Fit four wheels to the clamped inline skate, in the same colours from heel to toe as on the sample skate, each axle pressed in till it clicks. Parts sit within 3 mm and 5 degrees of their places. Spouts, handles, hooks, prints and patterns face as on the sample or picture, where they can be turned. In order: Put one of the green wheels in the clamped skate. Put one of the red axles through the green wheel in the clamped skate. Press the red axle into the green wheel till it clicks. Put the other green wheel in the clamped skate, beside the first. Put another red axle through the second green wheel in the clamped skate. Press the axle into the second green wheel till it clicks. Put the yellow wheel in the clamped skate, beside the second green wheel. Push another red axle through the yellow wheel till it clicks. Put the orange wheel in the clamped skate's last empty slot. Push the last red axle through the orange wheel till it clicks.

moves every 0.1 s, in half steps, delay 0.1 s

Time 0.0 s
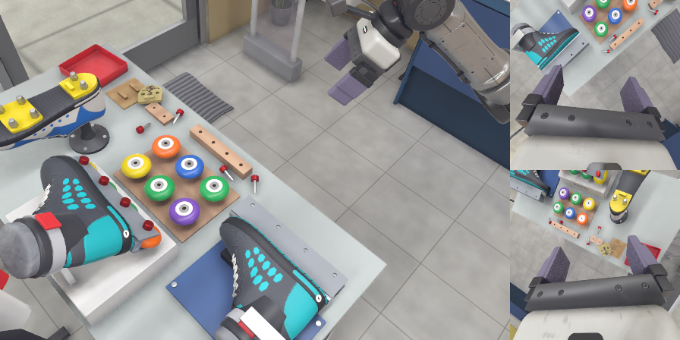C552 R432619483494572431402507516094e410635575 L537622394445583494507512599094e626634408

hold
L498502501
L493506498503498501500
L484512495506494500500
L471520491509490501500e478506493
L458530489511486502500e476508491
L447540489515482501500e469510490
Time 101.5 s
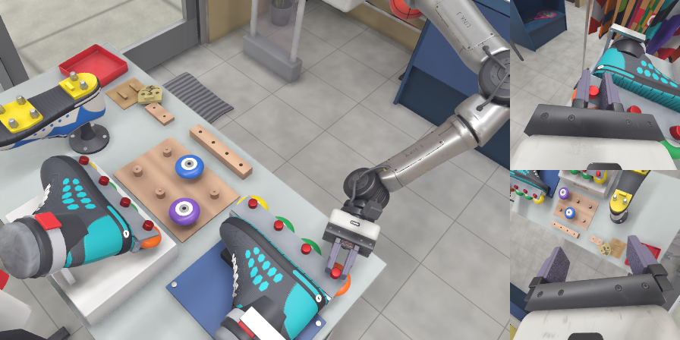C552 R433620483494572431402507516094e410635575 L545688335460520411409500541018e622629405

L498512501
L498516501
L500520500
L500526500
L498530501
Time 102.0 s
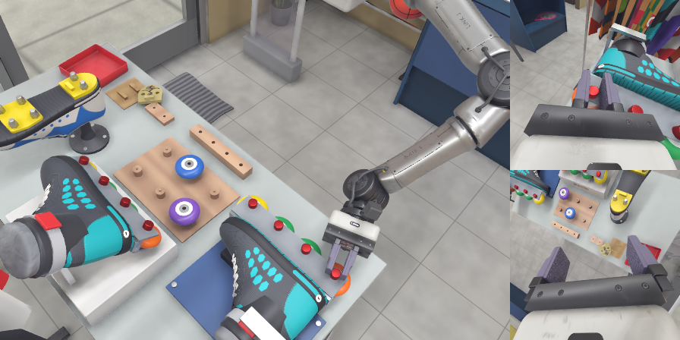C552 R433620483494572431402507516094e410635575 L545688336460519410409500541018e622630405

L498532501
L498530501
hold
R499500503 L499502503500500500500
L499502503502500499500
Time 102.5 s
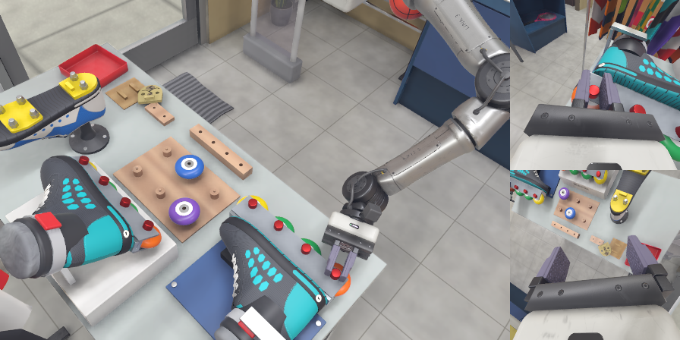C552 R433620482494572431402507516094e410635575 L545689335460518410409500541018e621631405

hold
hold
hold
hold
L499502503502500499512
L499502503504500499500
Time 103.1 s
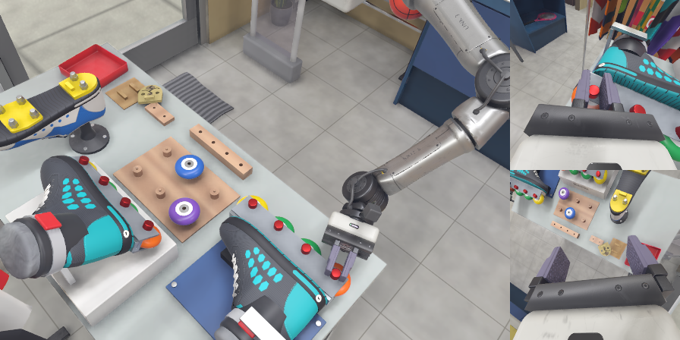C552 R433620483494572431402507516094e410635575 L545689335460518410409500541018e621630405

hold
hold
hold
hold
hold
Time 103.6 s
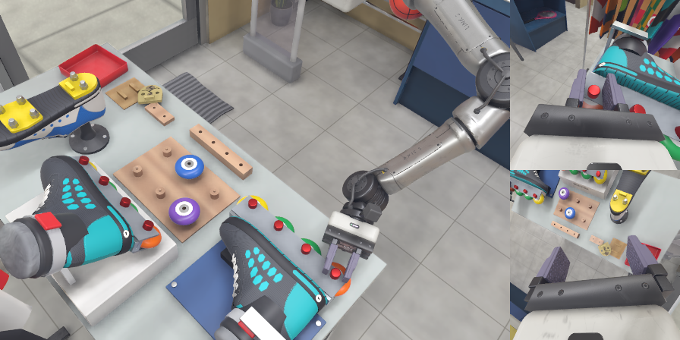C552 R433620483494572431402507516094e410635575 L545689335460520410409500540030e621630405

L501496508
L503488516
L510476528506500498500
L517468543511500494540
L521464567520500491540
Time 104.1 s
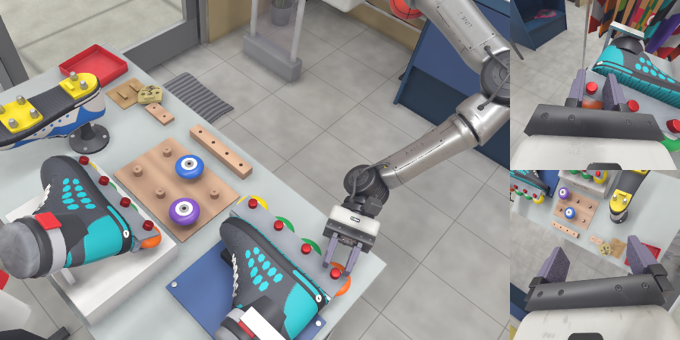C552 R432620483494572431402507516094e410635575 L546686340460523411409500541030e627627407

L522462590531500485540
L522458600537500483540
L520458601537500483540
L515468580530502488533
L509480550520502491500
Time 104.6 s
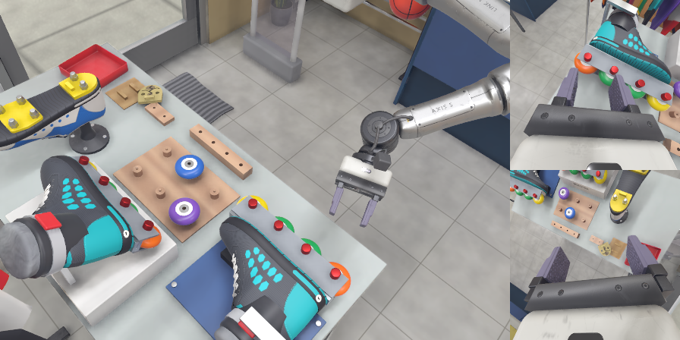C552 R433620483494572431402507516094e410635575 L552675364465551422409500541061e643620416

L506490523
L503496509
hold
hold
hold
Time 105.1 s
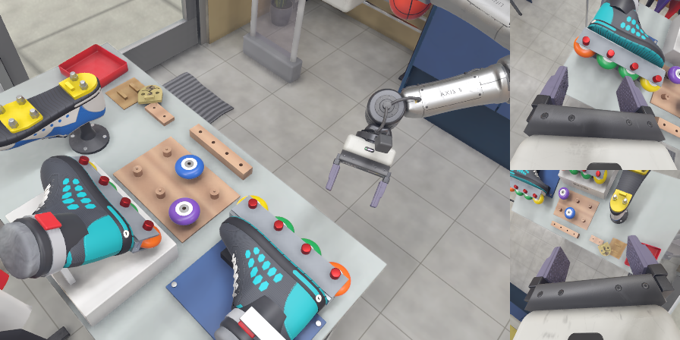C552 R433620483494572431402507516094e410635575 L553673369466557425409500541080e644620417

hold
hold
hold
hold
hold
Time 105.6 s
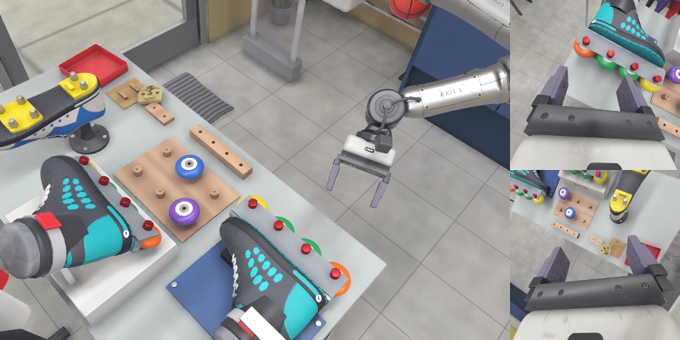C552 R433620483494572431402507516094e410635575 L553673369466557425409500541080e644620417

hold
hold
hold
hold
hold
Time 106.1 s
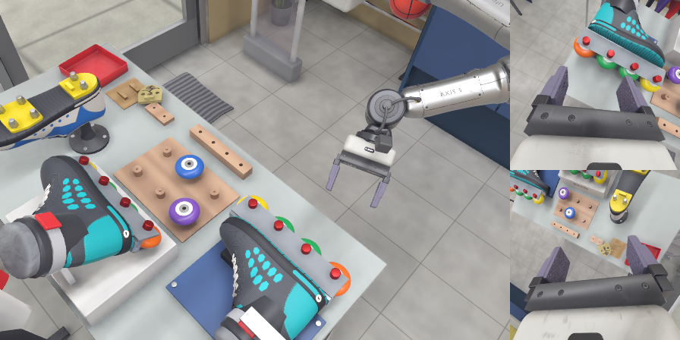C552 R433620483494572431402507516094e410635575 L553673369466557425409500541080e644620417

done
